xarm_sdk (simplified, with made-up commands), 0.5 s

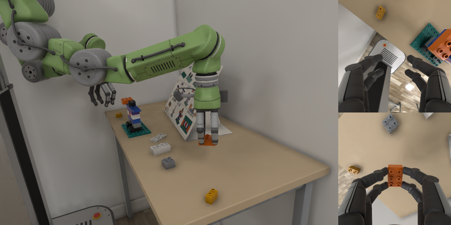R 502 -447 95, 1 0 -100, 56 83 0, 25, tips 18 -18 146, 18 22 146, -18 20 146, -18 -21 145. L 277 77 119, 1 0 -100, 60 -80 1, 51, tips 18 33 147, 18 -33 147, -18 -33 147, -18 32 146. Base. Camera 199 -948 363, 34 89 -31, 92 -38 -8
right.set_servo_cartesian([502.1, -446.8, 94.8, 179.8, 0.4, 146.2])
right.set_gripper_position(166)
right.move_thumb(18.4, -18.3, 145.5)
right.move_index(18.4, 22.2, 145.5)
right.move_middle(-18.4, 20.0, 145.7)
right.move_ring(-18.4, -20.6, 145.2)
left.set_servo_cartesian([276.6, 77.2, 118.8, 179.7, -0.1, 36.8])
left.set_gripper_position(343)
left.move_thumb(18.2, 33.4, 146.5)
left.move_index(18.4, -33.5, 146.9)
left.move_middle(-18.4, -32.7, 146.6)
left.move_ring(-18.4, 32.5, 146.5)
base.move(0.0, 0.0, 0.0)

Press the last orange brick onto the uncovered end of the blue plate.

right.set_servo_cartesian([461.7, -330.7, 121.0, 179.9, 0.0, 157.7])
right.set_gripper_position(65)
right.move_thumb(18.4, 14.7, 127.5)
right.move_index(18.4, -23.4, 118.0)
right.move_middle(-18.4, -25.8, 115.8)
right.move_ring(-18.4, 23.4, 117.5)
left.set_servo_cartesian([264.3, 92.2, 76.5, 180.1, 0.3, 45.7])
left.set_gripper_position(342)
left.move_thumb(18.2, 33.8, 146.5)
left.move_index(18.4, -33.3, 146.9)
left.move_middle(-18.4, -32.6, 146.6)
left.move_ring(-18.4, 32.8, 146.4)
